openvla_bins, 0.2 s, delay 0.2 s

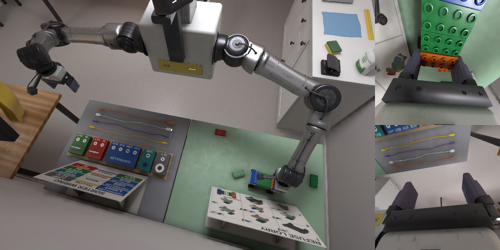R -526 -169 867, 7 43 90, -97 -18 16, 94. L 431 281 982, 7 42 90, 31 -87 38, 62. Camera 1110, -7 -42 -90

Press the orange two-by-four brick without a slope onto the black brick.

128 128 128 128 128 128 255 128 128 132 127 128 128 144
